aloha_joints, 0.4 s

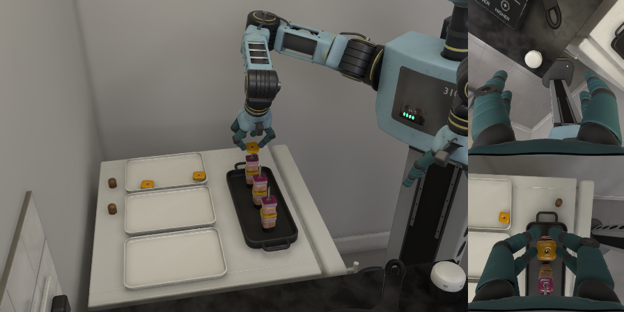R joints 120 71 -117 121 -86 110 79, 356 -360 149, -22 -34 -91, -84 54 0, 9, tips 19 -14 129, 19 11 128, -19 24 131, -19 -22 131. L joints 118 47 -89 109 -64 104 -25, 399 164 283, 0 0 -100, 0 -100 0, 112, tips 19 66 131, 19 -66 131, -19 -66 131, -19 66 131. Torso joints 682. Base. Camera 1164 384 837, -59 -59 -56, -70 71 -1
[2.066, 0.827, -1.550, 1.907, -1.118, 1.816, -0.431, 1.00, 0.019, 0.066, 0.131, 0.019, -0.066, 0.131, -0.019, -0.066, 0.131, -0.019, 0.066, 0.131, 2.097, 1.242, -2.048, 2.105, -1.496, 1.917, 1.375, 0.08, 0.019, -0.014, 0.129, 0.019, 0.011, 0.128, -0.019, 0.024, 0.131, -0.019, -0.022, 0.131, 0.682, 0.000, 0.000, 0.000]

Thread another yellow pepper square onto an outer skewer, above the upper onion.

[2.067, 0.828, -1.550, 1.908, -1.117, 1.816, -0.430, 1.00, 0.019, 0.066, 0.131, 0.019, -0.066, 0.131, -0.019, -0.066, 0.131, -0.019, 0.066, 0.131, 2.125, 1.249, -2.022, 2.106, -1.469, 1.962, 1.368, 0.36, 0.019, -0.028, 0.131, 0.019, 0.028, 0.131, -0.019, 0.029, 0.131, -0.019, -0.029, 0.131, 0.682, 0.000, 0.000, 0.000]
